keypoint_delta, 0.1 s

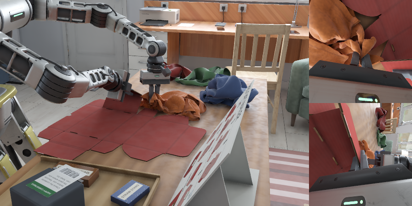R -93 453 1315, 38 52 77, 23 -86 46, 2. L 0 497 1333, -5 100 -8, -95 -7 -29, 9. Base. Camera 534, 0 35 93, 100 -1 0

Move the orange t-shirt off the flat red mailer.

R497500495504500498503508494 L509500511506500505497499502 B500500500
